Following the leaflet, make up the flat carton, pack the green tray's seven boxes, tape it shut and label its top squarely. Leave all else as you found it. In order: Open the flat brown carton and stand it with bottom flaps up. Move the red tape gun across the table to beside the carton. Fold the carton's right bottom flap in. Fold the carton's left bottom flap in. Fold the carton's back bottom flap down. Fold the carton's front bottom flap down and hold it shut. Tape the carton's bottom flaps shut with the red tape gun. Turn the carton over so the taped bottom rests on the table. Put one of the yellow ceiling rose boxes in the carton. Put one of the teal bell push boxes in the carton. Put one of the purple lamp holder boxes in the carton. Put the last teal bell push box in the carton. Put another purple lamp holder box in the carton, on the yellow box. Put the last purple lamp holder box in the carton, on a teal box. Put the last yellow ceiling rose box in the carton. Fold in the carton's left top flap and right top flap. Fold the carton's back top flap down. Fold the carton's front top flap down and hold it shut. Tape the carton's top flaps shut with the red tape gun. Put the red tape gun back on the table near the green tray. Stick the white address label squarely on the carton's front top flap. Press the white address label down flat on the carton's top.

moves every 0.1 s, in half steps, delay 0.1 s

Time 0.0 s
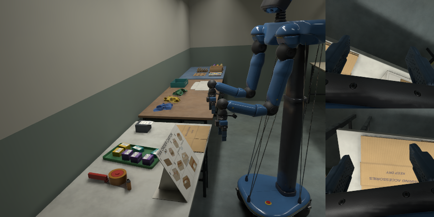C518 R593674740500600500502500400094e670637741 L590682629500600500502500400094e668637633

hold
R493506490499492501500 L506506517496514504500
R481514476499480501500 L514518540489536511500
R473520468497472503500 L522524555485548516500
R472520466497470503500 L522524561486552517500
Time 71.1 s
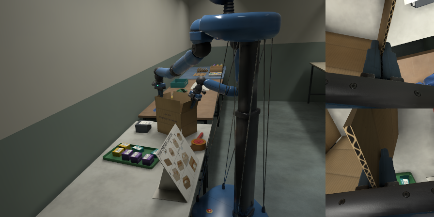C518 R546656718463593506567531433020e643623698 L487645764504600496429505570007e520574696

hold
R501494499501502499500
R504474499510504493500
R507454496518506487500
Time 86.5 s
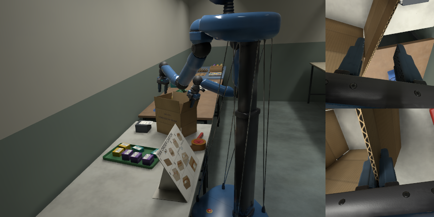C518 R546653717476594524566534433007e635623700 L491632761489599512423484562050e529595684

hold
hold
hold
L497526503
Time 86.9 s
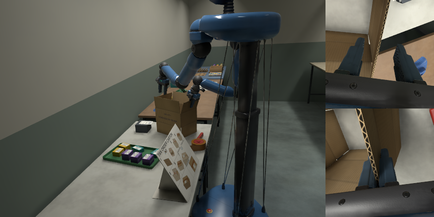C518 R546653717476594524566534433007e635623700 L491633760488599511430484569050e530595683

L493550504
L490560504
L490554504
L496534501
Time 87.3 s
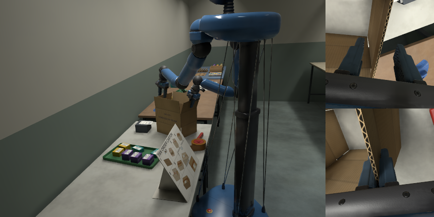C518 R546653717476594524566534433007e635623700 L489643761489599511430484569050e529596683

hold
L500500500
L500498500501500501460
L500500500500500500460
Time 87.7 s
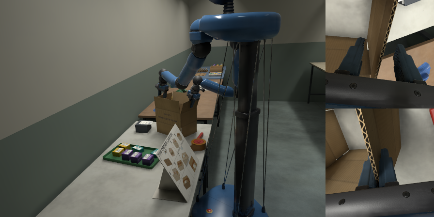C518 R546653717476594524566534433007e635623700 L489646761488599511430484569050e529596682

L500500500500500500460
hold
L500500500500500500464
hold
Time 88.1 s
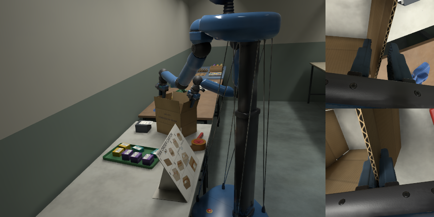C518 R546653717476594524566534433007e635623700 L489646761488599512430483569015e529596682

hold
hold
hold
hold
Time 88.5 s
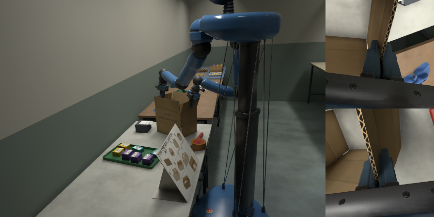C518 R546653717476594524566534433007e635623700 L489646761488599511430484569007e529596683

L500500500500500500500
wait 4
L499500501
hold
hold
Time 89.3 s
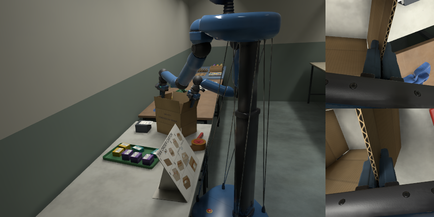C518 R546653717476594524566534433007e635623700 L489646761489599511430484570007e529596683

R500500500499500501529
hold
hold
hold
R500500500
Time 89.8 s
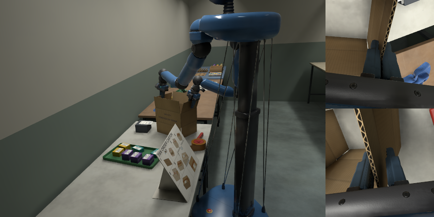C518 R546653717476594524566534433036e636623700 L489646762489599511430484570007e529596683

hold
R501490499
R504470499
R506458497501498499500
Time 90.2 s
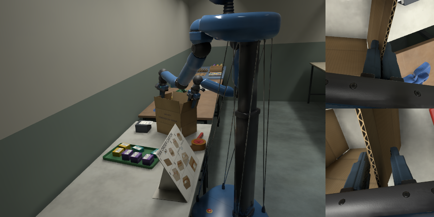C518 R546650717475594524566534433036e635623700 L489646762489599511430484570007e529596683

R506454497
R496460507
R477472523
R466482531
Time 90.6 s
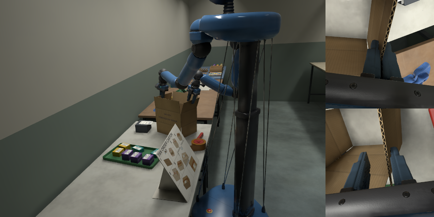C518 R545642719476594524567534434036e630623700 L489646761488599511430484569007e529596683

R465490533
R469498531
R472502528 L501500499
R479502521
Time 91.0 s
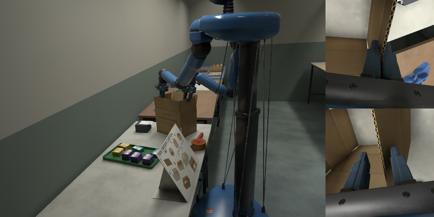C518 R538641726476594524567533434037e622623702 L489646762488599512430483569007e529596683

R490500510
hold
R500500500
hold
R494504506
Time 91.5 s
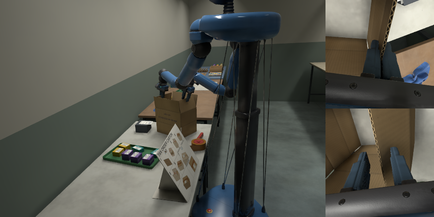C518 R536641727476594524567534434037e621623702 L489646762488599512430483569007e529596683

R485508516
R477514523
R476518524
R479520521503504506500
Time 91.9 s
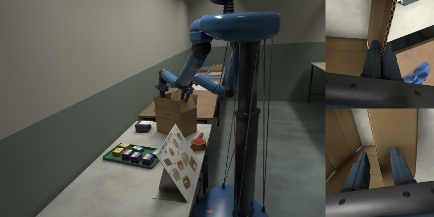C518 R533644730476594524567534434037e618622703 L489646762488599512430483569007e529596682

R483522520510510516500
R489522517513516524500
R493522513513516527500
R497524509513516527500
